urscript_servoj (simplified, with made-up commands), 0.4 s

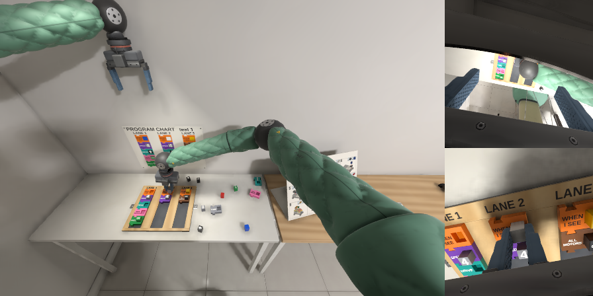R joints 82 -3 -111 82 -91 63 -94, 653 304 48, -7 9 -99, 0 -100 -9, 19. L joints 121 55 -104 100 109 -98 45, 756 351 575, 0 0 -100, 0 -100 0, 110. Torso joints 750. Camera 151 7 760, 77 0 -63, 0 -100 0
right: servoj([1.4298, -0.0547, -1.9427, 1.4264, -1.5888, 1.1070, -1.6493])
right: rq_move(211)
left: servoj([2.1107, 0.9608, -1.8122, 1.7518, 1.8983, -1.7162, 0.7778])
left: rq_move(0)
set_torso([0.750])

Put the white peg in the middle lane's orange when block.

right: servoj([1.4514, -0.1006, -1.9894, 1.4176, -1.6417, 1.1419, -1.5816])
right: rq_move(255)
left: servoj([2.1103, 0.9590, -1.8123, 1.7503, 1.8984, -1.7162, 0.7780])
